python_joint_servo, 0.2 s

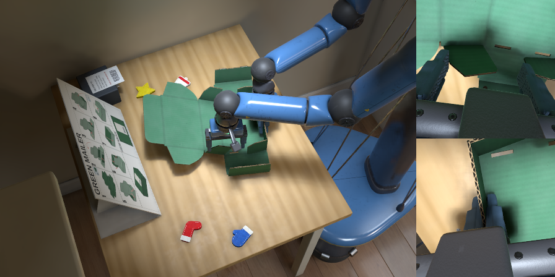R joints -26 5 82 18 -79 -66, 424 33 30, 0 34 -94, 100 0 0, 7. L joints -13 22 69 0 -90 -77, 557 103 72, 2 0 -100, -100 0 -2, 94. Torso joints 766. Base. Camera 656 898 1468, -3 -51 -86, -99 11 -3
right.servo_j([-0.461, 0.095, 1.423, 0.320, -1.372, -1.152])
right.gripper.move(0.007)
left.servo_j([-0.232, 0.381, 1.204, -0.002, -1.570, -1.342])
left.gripper.move(0.094)
torso.move(0.766)
base.move(0.000, 0.000, 0.000)

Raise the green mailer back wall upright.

right.servo_j([-0.461, 0.100, 1.398, 0.320, -1.353, -1.156])
right.gripper.move(0.000)
left.servo_j([-0.236, 0.338, 1.279, 0.006, -1.639, -1.337])
left.gripper.move(0.092)
